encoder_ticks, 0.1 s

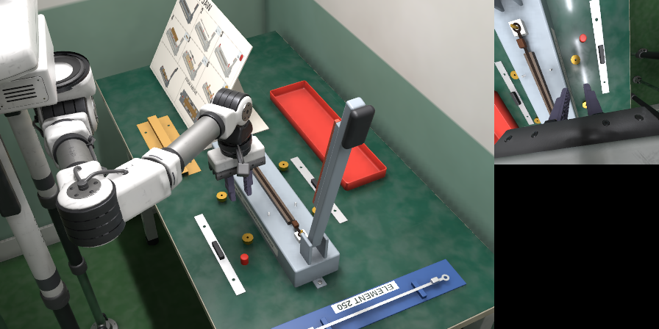R joints 90 100 -88 135 -84 86 -55, 557 -142 118, 1 -6 -100, -99 -16 0, 27. Torso joints 575. Base. Camera 359 -1028 1055, 17 71 -69, 96 -27 -3
3077,3191,1049,3584,1091,3027,1424,27,575,0,0,2048

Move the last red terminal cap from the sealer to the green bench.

2982,3195,1050,3593,1107,3019,1527,27,575,0,0,2048
